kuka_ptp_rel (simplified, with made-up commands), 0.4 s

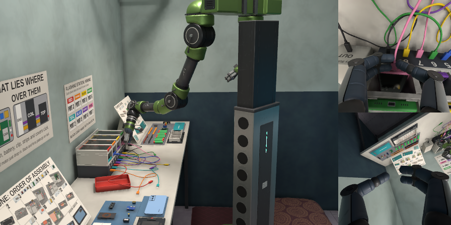R joints 56 3 131 28 -95 -136, 420 -454 392, 57 46 -68, -40 88 26, 19, tips 0 -19 130, 12 17 131, -12 18 130. L joints 5 20 63 -39 -97 -49, 570 346 78, 18 15 -97, -65 76 -1, 4, tips 0 11 128, 12 -8 130, -12 -12 130. Torso joints 776. Base. Camera -1059 1514 735, 71 -67 -23, -69 -72 -3

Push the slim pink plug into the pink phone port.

R: PTP_REL {A1 -0.11, A2 0.00, A3 0.02, A4 -0.10, A5 0.01, A6 0.06}
R: GRIP(19.2)
L: PTP_REL {A1 0.51, A2 1.47, A3 -2.20, A4 0.09, A5 0.31, A6 -0.52}
L: GRIP(0.0)
